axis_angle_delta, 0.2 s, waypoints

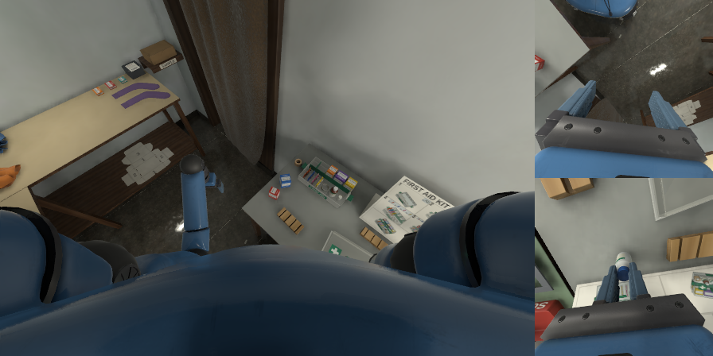R 99 -662 70, -1 0 -100, 71 71 -1, 21. L 435 246 196, 4 1 -100, 0 100 1, 94. Base. Camera 94 -2 938, 47 -1 -88, -3 -100 0

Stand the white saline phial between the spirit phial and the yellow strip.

right position: 0.0 0.0 1.9; rotation: -0.96 -0.26 -0.14 0.1; gripper: 1.6
left position: 0.0 0.0 0.0
base: 0.0 0.0 0.0
